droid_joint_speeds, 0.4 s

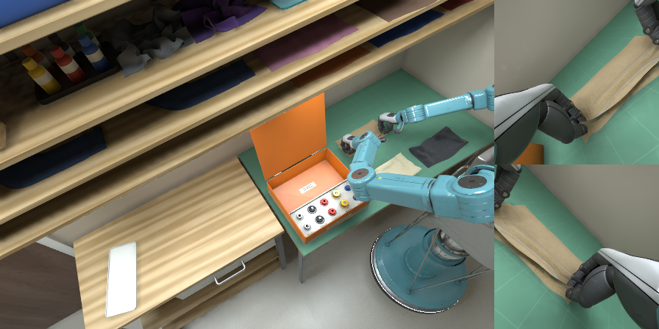R joints 58 20 -86 73 22 -55 73, 548 -94 14, -1 0 -100, 100 2 -1, 0, tips 15 34 123, 21 48 124, 5 46 124. L joints 57 23 -85 75 21 -54 72, 550 118 15, 0 0 -100, -100 1 0, 0, tips 14 -34 124, 21 -47 124, 4 -46 124. Torso joints 367. Base. Camera 8 780 1178, 54 -15 -83, -48 -86 -16

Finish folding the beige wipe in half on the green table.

[0.01, 0.02, 0.01, 0.06, 0.01, -0.04, 0.00, 1.00, 0.000, 0.005, -0.001, -0.001, -0.003, -0.001, 0.000, -0.003, 0.001, 0.01, 0.02, 0.01, 0.05, 0.01, -0.04, 0.00, 1.00, 0.000, 0.000, 0.000, 0.000, 0.000, 0.000, 0.000, 0.000, 0.000, 0.000, 0.000, 0.000, 0.000]
